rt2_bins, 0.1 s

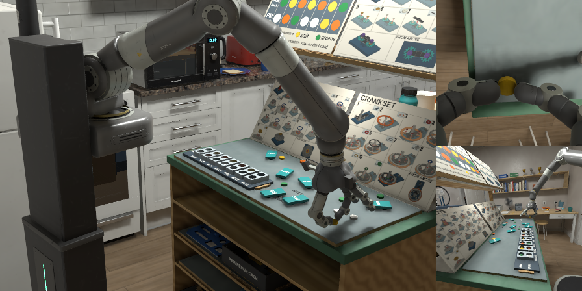R 436 -496 48, 14 -2 -99, 98 -14 14, 14, tips 0 -22 158, 30 116 164, 0 15 160, -30 115 165. Base. Camera -692 -1242 702, 65 69 -32, 73 -69 0

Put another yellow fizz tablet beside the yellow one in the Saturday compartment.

0 133 150 129 128 128 129 255 128 128 128 128 126 129 128 128 128 128 126 129 128 128 128
